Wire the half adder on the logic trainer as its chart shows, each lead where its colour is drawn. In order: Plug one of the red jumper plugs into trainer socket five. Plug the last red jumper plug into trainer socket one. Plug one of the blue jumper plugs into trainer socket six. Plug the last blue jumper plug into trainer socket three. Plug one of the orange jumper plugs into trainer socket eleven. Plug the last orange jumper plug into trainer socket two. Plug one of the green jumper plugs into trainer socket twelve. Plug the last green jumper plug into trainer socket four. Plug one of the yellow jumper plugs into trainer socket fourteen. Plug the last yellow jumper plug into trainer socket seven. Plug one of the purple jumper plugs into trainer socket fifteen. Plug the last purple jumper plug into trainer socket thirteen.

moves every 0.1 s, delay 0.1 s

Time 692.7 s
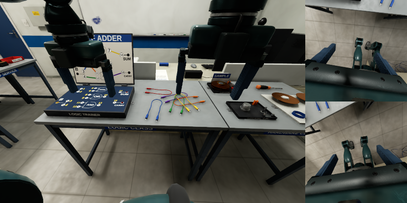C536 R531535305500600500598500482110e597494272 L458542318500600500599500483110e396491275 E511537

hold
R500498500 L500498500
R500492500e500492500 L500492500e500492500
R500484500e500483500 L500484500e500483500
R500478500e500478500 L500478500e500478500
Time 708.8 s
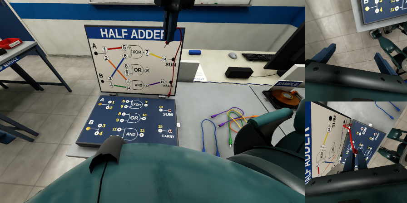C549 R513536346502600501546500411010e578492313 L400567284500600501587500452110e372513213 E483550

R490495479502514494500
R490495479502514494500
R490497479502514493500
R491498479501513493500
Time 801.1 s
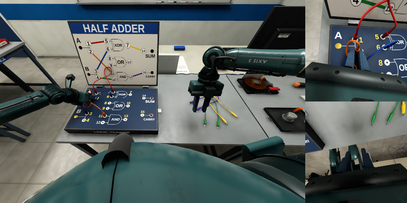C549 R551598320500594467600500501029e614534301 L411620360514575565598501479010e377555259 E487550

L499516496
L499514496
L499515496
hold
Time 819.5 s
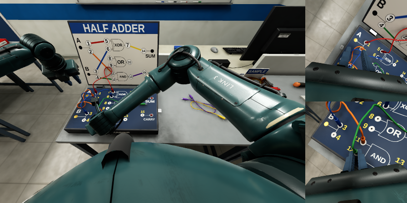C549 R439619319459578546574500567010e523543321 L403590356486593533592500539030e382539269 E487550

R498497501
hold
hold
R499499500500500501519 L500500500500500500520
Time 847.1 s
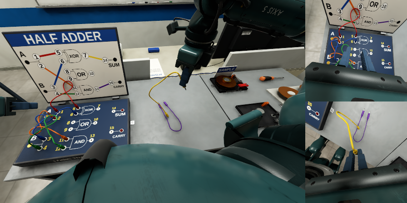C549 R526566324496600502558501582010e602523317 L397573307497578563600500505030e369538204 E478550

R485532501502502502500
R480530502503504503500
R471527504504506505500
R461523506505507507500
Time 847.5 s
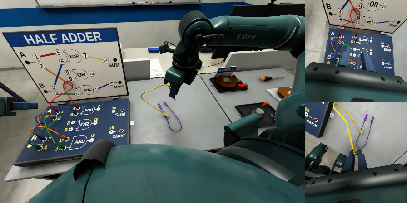C549 R515581325491599507563500577010e596526322 L397573307497578563600500505030e369538204 E478550

R454519508506508507500
R451515508507509507500
R451513508507509507500e456498519
R451512508507509507500e457500517
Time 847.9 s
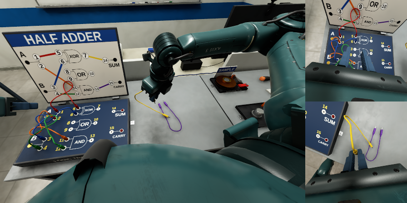C549 R494588328483597519573500568010e579526331 L397573307497578563600500505030e369538204 E478550

R451512509507509507500e454504514
R450513509507509506500
R451513509508509506500
R452514509509510506500
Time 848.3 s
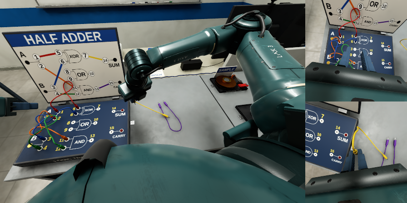C549 R475593331479593530581500559010e558529336 L397573307497578563600500505030e370538204 E478550

R453517509509511506500
R454519509510511506500
R456526508512513507500
R462530507513514507500
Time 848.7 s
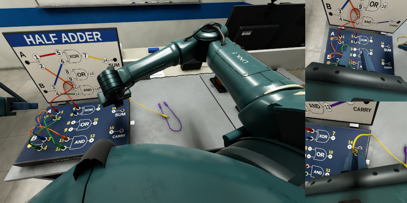C549 R455603335477585547590500544010e535537335 L397573307497578563600500505030e370538204 E478550

R473527506512512505500
R483520504509509503500
R492510502505505502500
hold
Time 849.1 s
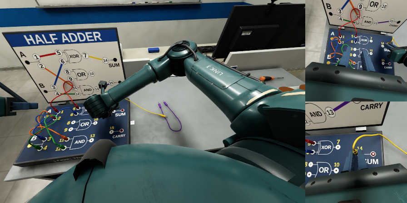C549 R446612336480577561595500532010e522544330 L397573307497578563600500505030e370538204 E478550

hold
hold
hold
hold
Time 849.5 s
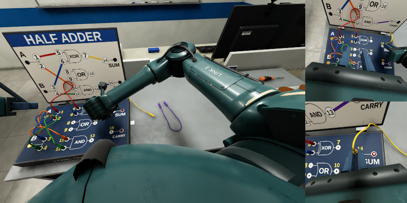C549 R446612336480577561595500532010e522544330 L397573307497578563600500505030e370538204 E478550

hold
hold
R502501501
R506503502
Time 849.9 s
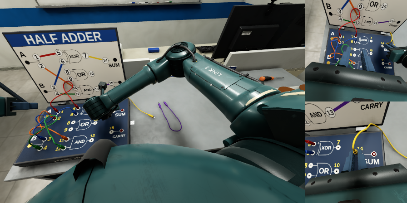C549 R447612336480577561595500532010e523544331 L397573307497578563600500505030e370538204 E478550

R507507502
R504511501
R501513500
R500513500
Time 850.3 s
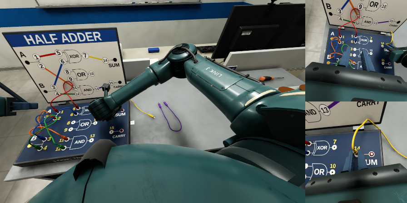C549 R448616337480577561595500532010e524546331 L397573307497578563600500505030e369538204 E478550

R500512500
R501512500
R501508501
R501509501
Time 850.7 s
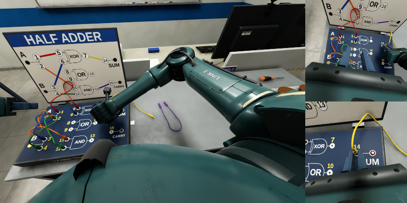C549 R448619337479576562595500532010e523548331 L397573307497578563600500505030e369538204 E478550

R501510501
R501511501
R502511500
R502510500
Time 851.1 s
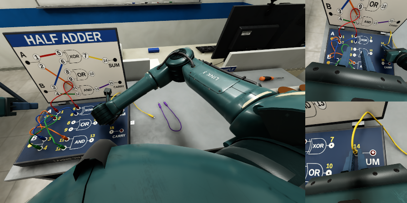C549 R448620337479576562595500532010e523549330 L397573307497578563600500505030e369538204 E478550

R503511500
R503512500
R504513499
hold
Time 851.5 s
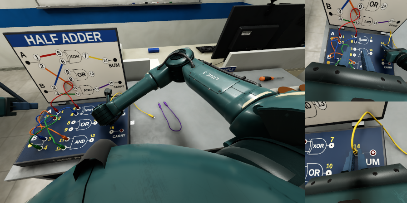C549 R448620337478575563595501532010e523549331 L397573307497578563600500505030e369538204 E478550

hold
R504514499
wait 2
R502509500
R500504501
R499500501
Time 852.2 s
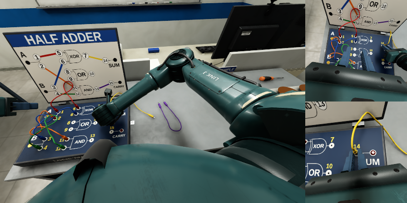C549 R448620337479575562595500532010e523549330 L397573307497578563600500505030e369538204 E478550

R498497502
hold
hold
R499499500501500501520 L500500500500500500520
